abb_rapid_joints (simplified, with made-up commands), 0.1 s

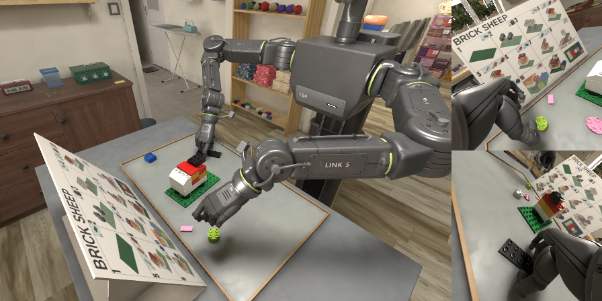R joints 93 66 -119 120 53 -35 38, 465 -209 13, 0 -1 -100, 82 57 0, 28, tips 13 11 91, 13 67 91, 5 37 62, -8 34 56, -18 33 50. L joints 87 32 -93 75 76 -46 46, 668 98 107, -4 -29 -96, -99 14 0, 27, tips 13 -12 91, 13 -67 92, 6 -36 62, -9 -34 55, -18 -32 50. Torso joints 716. Base. Camera 864 376 535, -52 -62 -59, -77 63 1
T_ROB_R: MoveAbsJ [93.4,65.6,-119.2,120.3,53.1,-34.7,38.5], v10, fine, tool0;
T_ROB_R: g_MoveTo 28.3;
T_ROB_R: Set_thumb [12.7,10.9,90.5];
T_ROB_R: Set_index [13.2,67.0,91.2];
T_ROB_R: Set_middle [4.8,36.5,62.5];
T_ROB_R: Set_ring [-8.2,34.1,55.9];
T_ROB_R: Set_little [-17.9,33.1,50.5];
T_ROB_L: MoveAbsJ [86.9,32.3,-92.8,74.9,76.4,-46.1,45.8], v10, fine, tool0;
T_ROB_L: g_MoveTo 27.3;
T_ROB_L: Set_thumb [12.8,-11.6,91.0];
T_ROB_L: Set_index [13.0,-66.7,91.6];
T_ROB_L: Set_middle [5.6,-36.2,62.0];
T_ROB_L: Set_ring [-8.6,-34.0,55.4];
T_ROB_L: Set_little [-18.2,-32.4,49.6];
Set_torso [716.1];
Set_base [0.0,0.0,0.0];

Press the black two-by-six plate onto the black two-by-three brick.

T_ROB_R: MoveAbsJ [91.7,65.2,-119.1,119.5,51.0,-33.8,39.6], v80, fine, tool0;
T_ROB_R: g_MoveTo 21.3;
T_ROB_R: Set_thumb [13.7,15.6,90.5];
T_ROB_R: Set_index [14.2,62.6,91.2];
T_ROB_R: Set_middle [4.8,36.6,62.5];
T_ROB_R: Set_ring [-9.0,34.1,55.4];
T_ROB_R: Set_little [-17.7,33.1,50.6];
T_ROB_L: Set_index [12.6,-66.7,91.2];
T_ROB_L: Set_middle [5.6,-36.3,62.2];
T_ROB_L: Set_ring [-8.7,-34.1,55.0];
T_ROB_L: Set_little [-17.6,-32.5,49.1];
Set_base [0.1,0.0,0.0];
